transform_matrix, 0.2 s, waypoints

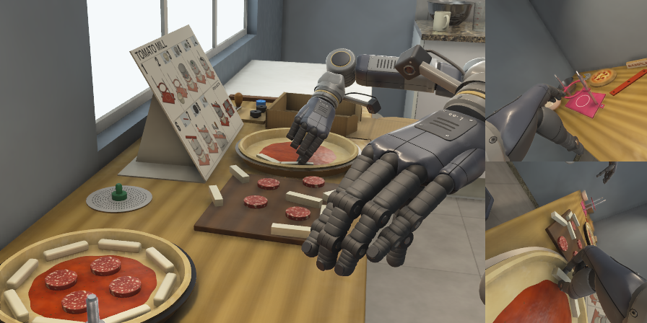R 583 -228 886, 39 19 -90, -20 97 12, 4, tips 14 33 125, 16 59 126, 7 44 72, -10 41 64, -21 39 58. L 354 484 1086, 28 29 -91, -44 -81 -39, 96, tips 15 12 123, 21 -106 124, 4 -106 125, -13 -107 122, -28 -104 102. Base. Camera 304 924 1322, 31 -88 -35, -94 -34 2
right matrix: -0.897 -0.198 0.394 0.583 -0.130 0.973 0.191 -0.228 -0.421 0.120 -0.899 0.886; gripper: 0.004; thumb: 0.014 0.033 0.125; index: 0.016 0.059 0.126; middle: 0.007 0.044 0.072; ring: -0.010 0.041 0.064; little: -0.021 0.039 0.058
left matrix: 0.853 -0.438 0.285 0.354 -0.512 -0.809 0.289 0.484 0.104 -0.393 -0.914 1.086; gripper: 0.096; thumb: 0.015 0.012 0.123; index: 0.021 -0.106 0.124; middle: 0.004 -0.106 0.125; ring: -0.013 -0.107 0.122; little: -0.028 -0.104 0.102
base: 0.000 0.000 0.000

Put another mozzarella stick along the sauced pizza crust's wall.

right matrix: -0.898 -0.198 0.394 0.583 -0.130 0.973 0.192 -0.228 -0.421 0.121 -0.899 0.885; gripper: 0.003; thumb: 0.015 0.032 0.125; index: 0.016 0.060 0.126; ring: -0.010 0.040 0.064; little: -0.021 0.039 0.059
left matrix: 0.853 -0.438 0.284 0.355 -0.512 -0.809 0.289 0.484 0.104 -0.392 -0.914 1.085
